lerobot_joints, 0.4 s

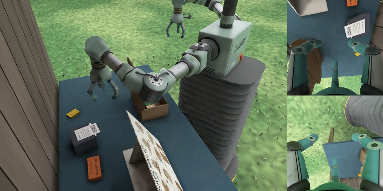R joints 108 42 -88 114 -113 119 104, 427 -179 288, 0 0 -100, -34 94 0, 97, tips 0 -56 146, 49 28 146, -49 28 146. L joints 87 94 -64 93 -149 148 18, 302 617 279, 0 -1 -100, 19 98 -1, 78, tips 0 47 147, 40 -23 146, -40 -23 147. Torso joints 371. Base. Camera -345 1076 853, 53 -60 -61, -77 -64 -3
{"right_j1.pos": 107.6, "right_j2.pos": 41.6, "right_j3.pos": -88.2, "right_j4.pos": 114.1, "right_j5.pos": -112.9, "right_j6.pos": 119.2, "right_j7.pos": 103.5, "right_grip.pos": 68, "right_thumb_x.pos": 0.0, "right_thumb_y.pos": -56.5, "right_thumb_z.pos": 146.3, "right_index_x.pos": 48.7, "right_index_y.pos": 28.3, "right_index_z.pos": 146.1, "right_middle_x.pos": -49.2, "right_middle_y.pos": 28.4, "right_middle_z.pos": 146.3, "left_j1.pos": 86.5, "left_j2.pos": 93.9, "left_j3.pos": -63.6, "left_j4.pos": 92.5, "left_j5.pos": -148.7, "left_j6.pos": 148.5, "left_j7.pos": 17.7, "left_grip.pos": 55, "left_thumb_x.pos": 0.0, "left_thumb_y.pos": 47.0, "left_thumb_z.pos": 147.0, "left_index_x.pos": 40.4, "left_index_y.pos": -23.3, "left_index_z.pos": 146.5, "left_middle_x.pos": -40.4, "left_middle_y.pos": -23.3, "left_middle_z.pos": 146.8, "t1.pos": 371.1, "forward.pos": 0.0, "left.pos": 0.0, "turn_left.pos": 0.0}

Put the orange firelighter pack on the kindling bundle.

{"right_j1.pos": 107.6, "right_j2.pos": 41.7, "right_j3.pos": -88.2, "right_j4.pos": 114.2, "right_j5.pos": -112.9, "right_j6.pos": 119.2, "right_j7.pos": 103.6, "right_grip.pos": 69, "right_thumb_x.pos": 0.0, "right_thumb_y.pos": -56.7, "right_thumb_z.pos": 146.3, "right_index_x.pos": 49.1, "right_index_y.pos": 28.4, "right_index_z.pos": 146.1, "right_middle_x.pos": -49.5, "right_middle_y.pos": 28.7, "right_middle_z.pos": 146.3, "left_j1.pos": 79.7, "left_j2.pos": 97.6, "left_j3.pos": -71.6, "left_j4.pos": 79.4, "left_j5.pos": -131.8, "left_j6.pos": 121.4, "left_j7.pos": 9.5, "left_grip.pos": 62, "left_thumb_x.pos": 0.0, "left_thumb_y.pos": 52.9, "left_thumb_z.pos": 147.0, "left_index_x.pos": 45.7, "left_index_y.pos": -26.2, "left_index_z.pos": 146.5, "left_middle_x.pos": -46.3, "left_middle_y.pos": -26.4, "left_middle_z.pos": 146.8, "t1.pos": 371.3, "forward.pos": 0.0, "left.pos": -0.1, "turn_left.pos": 0.0}
